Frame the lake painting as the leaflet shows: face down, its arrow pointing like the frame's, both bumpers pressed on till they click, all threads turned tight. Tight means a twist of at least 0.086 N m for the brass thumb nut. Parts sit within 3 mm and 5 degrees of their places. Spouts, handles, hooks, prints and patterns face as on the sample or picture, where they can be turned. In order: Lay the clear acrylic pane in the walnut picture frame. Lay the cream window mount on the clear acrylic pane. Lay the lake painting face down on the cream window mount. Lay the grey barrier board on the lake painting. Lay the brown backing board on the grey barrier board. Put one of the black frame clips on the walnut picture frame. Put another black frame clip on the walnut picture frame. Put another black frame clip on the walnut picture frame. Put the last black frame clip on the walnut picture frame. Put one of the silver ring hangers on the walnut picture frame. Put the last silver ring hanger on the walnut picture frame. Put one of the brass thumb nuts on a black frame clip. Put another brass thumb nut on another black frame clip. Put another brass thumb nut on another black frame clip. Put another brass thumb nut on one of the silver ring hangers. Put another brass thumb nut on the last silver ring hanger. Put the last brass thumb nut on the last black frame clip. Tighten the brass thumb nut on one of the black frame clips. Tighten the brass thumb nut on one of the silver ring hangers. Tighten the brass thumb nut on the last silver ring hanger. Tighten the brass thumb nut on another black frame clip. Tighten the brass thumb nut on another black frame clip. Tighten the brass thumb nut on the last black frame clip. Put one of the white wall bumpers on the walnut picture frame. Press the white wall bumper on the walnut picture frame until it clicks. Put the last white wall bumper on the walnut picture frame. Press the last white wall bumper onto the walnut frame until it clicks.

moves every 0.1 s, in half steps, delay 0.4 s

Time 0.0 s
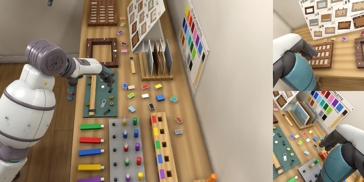C549 R464678406500600500583500556119t521486652i530630654m506630655e394704327 L412690563500600500417500444119t522514652i530370654m506370654e307668621

hold
R500496500 L500498500
R500490500e501492502 L500490500e505510497
R500480500e501484502 L499480498e510514494
R500472500e500476500 L499472498e509504492
R499466498e499468498 L500466500e506494491
R499458498e499460498 L500456500e506484491
R500450500e501452497 L498450501e508480490
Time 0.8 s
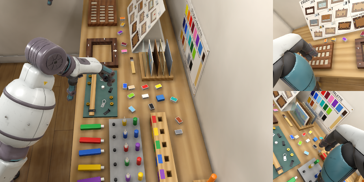C549 R464676406500600501583500556119t521486652i530630654m506630655e395702327 L412687563500600500417500444119t522514652i530370654m506370654e308670620

R498446501e502450499 L500446500502500499500e508478490
R498450501502500499500e501454497 L500452500e506474491
R500460500e499462498 L500460500e505476492
R502462499e500462500 L500462500e503476493
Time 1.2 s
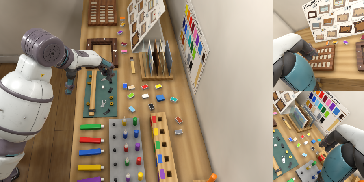C549 R464666406500600501583500556119t521486652i530630654m506630655e395692327 L412678563500600500417500444119t522514652i530370654m506370654e309667618

R502462499e500460500 L502462499e500472493
R500460500e499460498 L500460500e500470493
R498460501e500460500 L500460500e500470493
R498456501e500458500 L500458500e500468493
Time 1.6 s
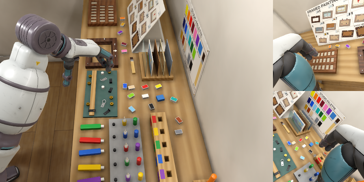C549 R464656406500600501583499556119t521486652i530630654m506630655e395683327 L412668563501600501417501444119t522514652i530370654m506370654e310661617

R500454500e499456498 L500454500e500464493
R500456500e499456498 L499456498e499464494
R499460498e496460498 L499460498e498468492
R499458498e496458498 L500458500e498466492
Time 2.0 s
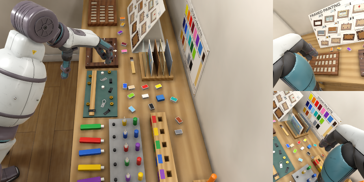C549 R464647406500600501583499556119t521486652i530630654m506630655e395674327 L412659563501600501417501444119t522514652i530370654m506370654e311654615

R500454500499500498500e496454498 L500452500e498462492
R500454500e496454498 L500452500e496462490
R500454500502500499500e494454499 L500452500501500497500e494460490
R500456500e493456497 L499456498e491458489
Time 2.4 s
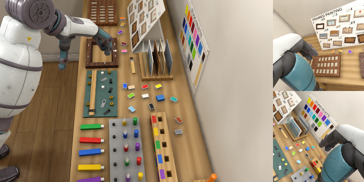C549 R464637406500600501583499556119t521486652i530630654m506630655e394664326 L412649563501600501417501444119t522514652i530370654m506370654e310646613

R499454498e493452497 L499456498e493458488
R497456499e493452497 L500456500e492458486
R497458499e492452495 L498456501e491458485
R500460500e490452495 L498460501e488460484
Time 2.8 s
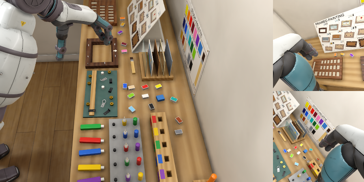C549 R464627406501600502583498556119t521486652i530630654m506630655e394653326 L412638563502600501417502444119t522514652i530370654m506370654e309637611

R500458500e489448493 L500460500e488460481
R500458500e488446491 L499458498e487462480
R500464500e488448491 L500464500e486466478
R501474502e486454492 L501476502e483472475
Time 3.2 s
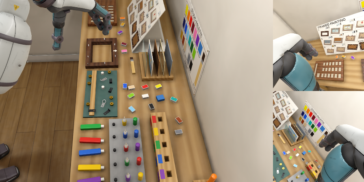C549 R463618405501600502583498556119t521486652i530630654m506630655e392642325 L412629563502600501417502444119t522514652i530370654m506370654e307628608

R503484501498500501500e485460491 L501488502499500503500e483478475
R504494502e490472492 L503498501e492496479
R504504502 L504510502498500501500e502514487
R504506502500500500500 L504512502e503516498
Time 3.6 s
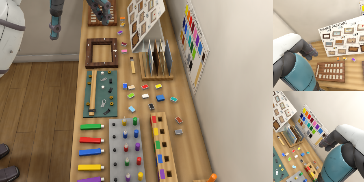C549 R464610406501600502583499556119t521486652i530630654m506630655e389630323 L412621563502600501417502444119t522514652i530370654m506370654e304621603

R503496501500500500500 Le503502501
hold
hold
hold
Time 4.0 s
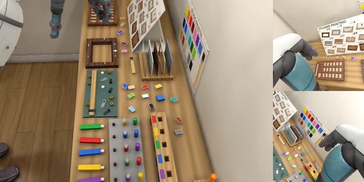C549 R464611406499600500583500556119t521486652i530630654m506630655e388627322 L412623563500600500417500444119t522514652i530370654m506370654e303622600

B501498499
L500496500 B503495498
B506492496
B509488495
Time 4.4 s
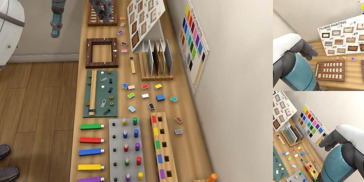C549 R464610406500600500583500556119t521486652i530630654m506630655e388626322 L412622563500600500417500444119t522514652i530370654m506370654e303622600

R503500498 B511484493
B513480492
B516477490
B518474489
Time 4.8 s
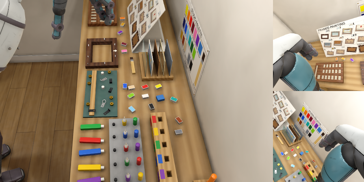C549 R467610403500600500583500555119t521486652i530630654m506630655e390626319 L417622561500600500416500445119t522514652i530370654m506370654e308622599

B519472488
B521469487
B522467486
B524465485
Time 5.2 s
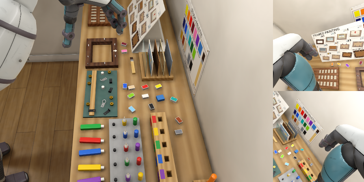C549 R477610393500600500585500553119t521486652i530630654m506630655e397626312 L431622552500600500415501448119t522514652i530370654m506370654e324622593

B525464485
B525463484
B526462484
B526461484
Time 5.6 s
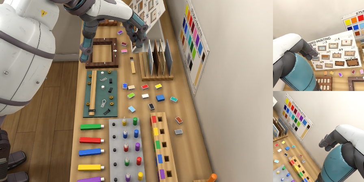C549 R490610378500600500587500549119t521486652i530630654m506630655e407626300 L451622539500600500413500451119t522514652i530370654m506370654e346622585

B526461484
B526462483
B526463484
B525463485
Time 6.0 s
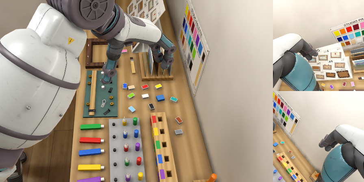C549 R505610360500600500589500545119t521486652i530630654m506630655e419626286 L474622523500600500410500456119t522514652i530370654m506370654e371622574

B524464485
B522467485
B521469486
B520471488
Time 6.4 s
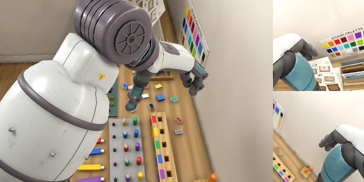C549 R520610341500600500591500541119t521486652i530630654m506630655e429626272 L497622505500600500408500460119t522514652i530370654m506370654e395622561

B518474489
B516477490
B514480492
B511483493
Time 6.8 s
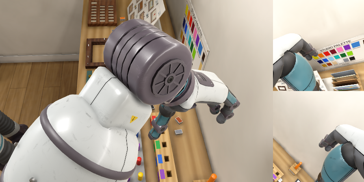C549 R530610324500600501593500537119t521486652i530630654m506630655e437626260 L514622489500600500407500464119t522514652i530370654m506370654e416622550

L497498502500500500500 B509486494
B507490496
B504494498
hold
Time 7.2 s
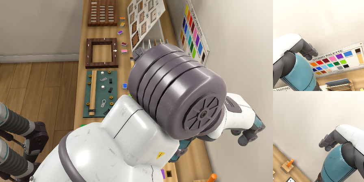C549 R537610314500600500594500534119t521486652i530630654m506630655e442626251 L526622479500600500406500466119t522514652i530370654m506370654e428622542

hold
hold
hold
hold
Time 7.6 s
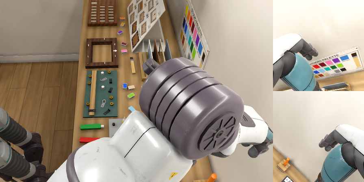C549 R540610310500600501594500533119t521486652i530630654m506630655e444626249 L529622475500600501406500467119t522514652i530370654m506370654e432622539

hold
hold
hold
hold
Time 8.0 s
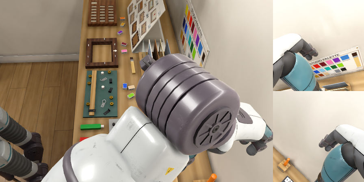C549 R539610311500600500594500533119t521486652i530630654m506630655e444626249 L528622476500600500406500467119t522514652i530370654m506370654e432622540

hold
Li499500500m500508500
Li496500500m500539493
Li493500499m501567467
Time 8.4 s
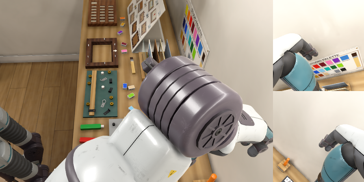C549 R539610311500600500594500533119t521486652i530630654m506630655e444626249 L529622476500600500406500467119t522514652i530370654m506370654e432622540

Li493500499m502563445
Lm503536452
Lm502511473
Lm500503491
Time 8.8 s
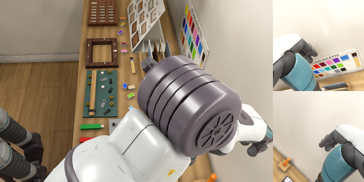C549 R539610311500600500594500533119t521486652i530630654m506630655e444626249 L529622476500600500406500467103t522514652i526371653m505409646e432622540

Lm500501493
hold
L501506497t500497501i500510502
L503514493t500493501i500514502
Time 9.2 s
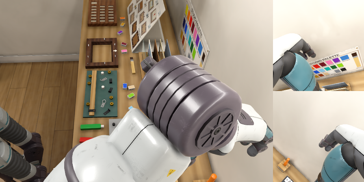C549 R539610311500600500594500533119t521486652i530630654m506630655e444626249 L529622476500600500406500467086t522514652i522371653m508445598e432622540

L505530492502498499500t500490501i500516501
L503550493502496496500t500489500i500512500
L496570498504494495500t500490500i500511500
L488584507505492497500t500490500i500511500
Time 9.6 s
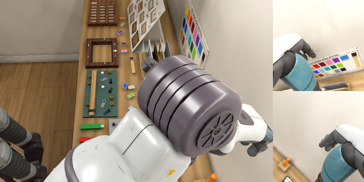C549 R539610311500600500594500533119t521486652i530630654m506630655e444626249 L529623475500600500406500467079t522511653i522379654m508445593e432622539

L480590517505492497500t500489500i500511500e462544519
L475594525505494497500t500488500i500511500e453542522
L474594526504496495500t500488500i500511500e448544523
L475592527502496496500t499489500i500511500e444544523
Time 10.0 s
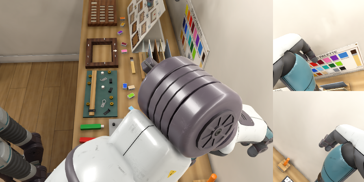C549 R539610310500600500594500533119t521486652i530630654m506630655e444626249 L528637475502600503407504463058t522498653i522394654m508445593e429630540

L476594529501498497500t500489500i501511500e441544522
L478590532500500496500t500490500i501511500e435540524
L479594534499502494500t500490500i501511500e430538524
L480592536496504493500t500490500i501511500e426534524
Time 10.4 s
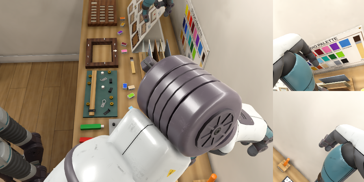C549 R539610311500600500594500533119t521486652i530630654m506630655e444626249 L523658481505600506409507460037t522484653i522408654m508446593e418640545

L482590539496506493500t500490500i500504500e426530522
L487590543496506493500t500490500i500504500e429526518
L493586542496506493500t500489500i500502500e438524514
L498574539497504495500t501491498i502511497m500500499e452518510
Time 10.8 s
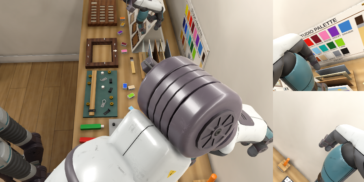C549 R539610311500600501594500533119t521486652i530630654m506630655e444627249 L518678488509599505408510461018t521472653i523421655m508446593e403648550

L501558532498502497500t500501500i500501500m500500501
L502536522t500501500i500499501
L501520513501500497500t500497499i500501500m501500500
Lt502477493i503520492m500500496
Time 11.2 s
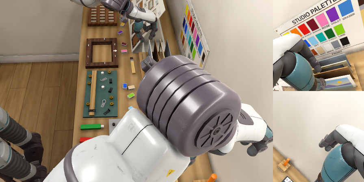C549 R539610311500600500594500533119t521486652i530630654m506630655e444627249 L517696497513599502407513465004t522460653i524426654m508446593e391653554

Lt500499500i500499500m500500499
Lt500498500i500502500
Lt499506502i499495502m500500496
L500506500t499505501i499495501m500500501
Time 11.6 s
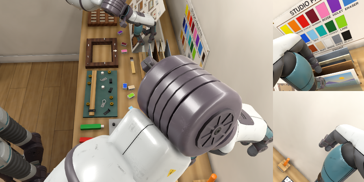C549 R539610311500600500594500533119t521486652i530630654m506630655e444626249 L517701500515599501407514465000t522455651i525432653m509446592e388655554

L499512498t500504502i499494502m500500502
L497520499t500502501m500500503
L497530499500502500500m500500501
L498536501
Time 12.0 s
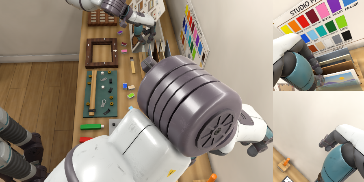C549 R539610311500600500594500533119t521486652i530630654m506630655e444626249 L517702500515599501407514465000t521456652i525430654m508446589e387655554

L498536501500502500500
L497530499
L496526500
L497520502
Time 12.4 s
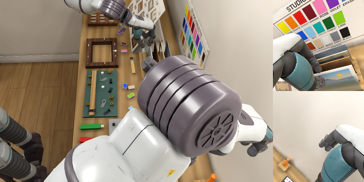C549 R539610311500600500594500533119t521486652i530630654m506630655e444626249 L517708499515599501407514466002t521458653i524426655m508446592e386657553

L498516501e498498501
L499512498
L500510500
hold
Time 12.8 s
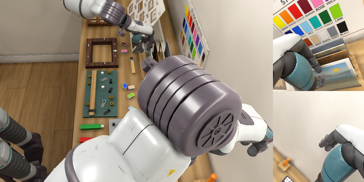C549 R539610311500600500594500533119t521486652i530630654m506630655e444626249 L516714500515599501407514466002t521458653i524426655m508446592e385659552

hold
Lt500498500i500503500
Lt500495500i501506500
Li501506500
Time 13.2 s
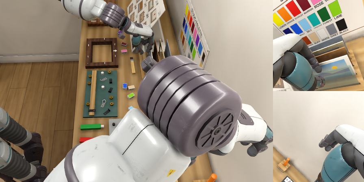C549 R539610311500600500594500533119t521486652i530630654m506630655e444626249 L516716499515599501407514466002t521458653i524426655m508446592e385659552

Lt500496500i501507500
Lt500496500
Lt500496500
Lt500494498i501507497
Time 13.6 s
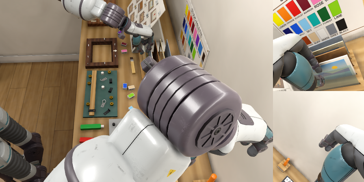C549 R539610311500600500594500533119t521486652i530630654m506630655e444626249 L516716499515599501407514466000t522455653i524430655m508446592e385659552

Lt502483493i503520492m500500497
L500502500t504472487i506530485m500501496
Lt504470486i506531484
Lt504470487i506531485m500500496
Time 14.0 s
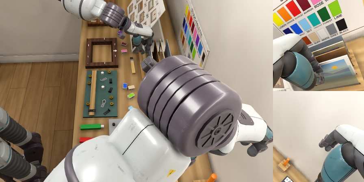C549 R539610311500600500594500533119t521486652i530630654m506630655e444626249 L516716499515599501407514466000t521453654i525433656m508446592e385659552

L500496500498500501500m500500496
L502490499499502503500m500500496
L503482501500502504500m500500496
L503474501499500506500
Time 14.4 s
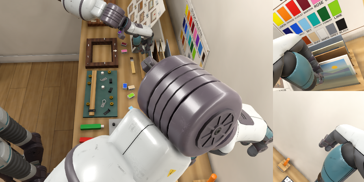C549 R539610311500600500594500533119t521486652i530630654m506630655e444626249 L516716499515599501407514466000t521451652i525435655m508446588e385659552

L503462501499500506500m500500496
L502448499
L502430499t505470487m500499497
L500416500e513466513
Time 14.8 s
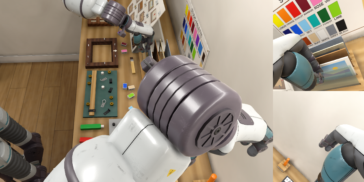C549 R539610311500600500594500533119t521486652i530630654m506630655e444626249 L516712500512599500406511467000t521451652i525436655m508446583e387658552

L500410500e516460514
L499414498m500499499e515464512
L499434498
L500458500
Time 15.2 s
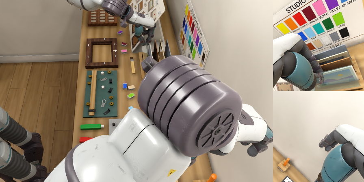C549 R539610311500600500594500533119t521486652i530630654m506630655e444626249 L517698500511599500406510467000t521451652i525436655m508445580e389652555

L501478502
hold
hold
hold
